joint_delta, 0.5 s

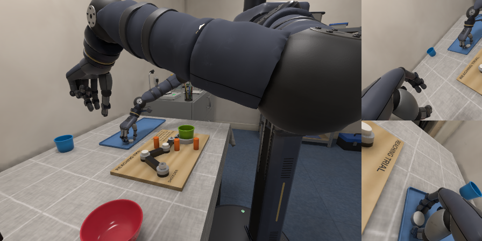R joints 54 43 -82 64 104 -34 -49, 596 -256 758, 0 0 -100, 64 77 0, 34, tips 15 20 125, 23 70 126, 6 70 126, -10 40 66, -21 39 59. L joints 53 66 -42 115 80 -63 2, 520 241 1075, 10 -9 -99, -76 64 -14, 35, tips 15 -21 125, 24 -72 126, 6 -72 126, -10 -40 66, -21 -39 60. Torso joints 740. Base. Camera 320 685 1185, -2 -95 -32, -100 2 -2

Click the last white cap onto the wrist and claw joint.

R497497502495501501496478t500510498i500491498m500492498l499500500 Lt500501500i500500500m500500500r500499500l500500500 B500500500
